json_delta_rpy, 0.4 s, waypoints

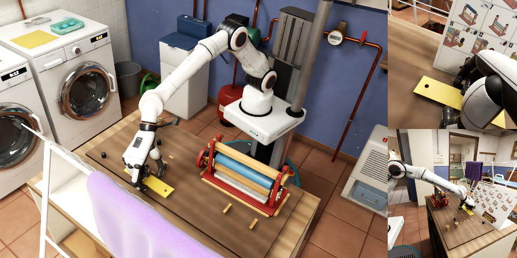R 783 123 16, -7 34 -94, 98 21 0, 32, tips 23 29 159, 23 103 161, 9 62 105, -14 57 94, -31 55 85. Base. Camera 1182 786 909, -51 -57 -64, -76 65 2

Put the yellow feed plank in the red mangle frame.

{"arm": {"position": {"x": 0.2, "y": 0.4, "z": -5.4}, "grip": 0.16, "thumb": {"thumb_x": 1.2, "thumb_y": 5.9, "thumb_z": -4.1}, "index": {"index_x": 2.2, "index_y": -10.2, "index_z": -4.1}, "middle": {"middle_x": 0.0, "middle_y": 0.0, "middle_z": 0.1}, "ring": {"ring_x": 0.0, "ring_y": 0.1, "ring_z": 0.0}, "little": {"little_x": 0.3, "little_y": -0.1, "little_z": 0.0}}}
